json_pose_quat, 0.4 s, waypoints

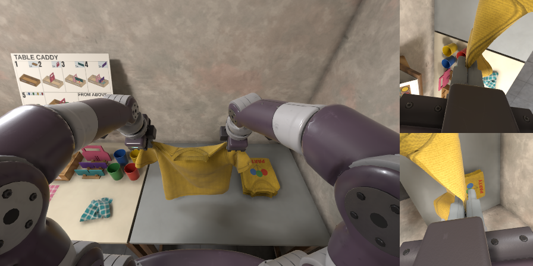R 420 -102 1229, 39 -1 -92, 92 -1 39, 7. L 423 176 1232, 40 0 -92, -92 1 -40, 5. Base. Camera 24 1 1667, 72 0 -69, 0 -100 0
{"right": {"position": [0.420, -0.102, 1.229], "rotation": [0.143, 0.696, 0.690, 0.138], "gripper": 0.007}, "left": {"position": [0.423, 0.176, 1.232], "rotation": [0.145, -0.690, 0.694, -0.145], "gripper": 0.005}, "base": [0.000, 0.000, 0.000]}

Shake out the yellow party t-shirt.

{"right": {"position": [0.372, -0.103, 1.218], "rotation": [0.116, 0.698, 0.697, 0.116], "gripper": 0.005}, "left": {"position": [0.374, 0.178, 1.221], "rotation": [0.121, -0.695, 0.699, -0.120], "gripper": 0.000}}
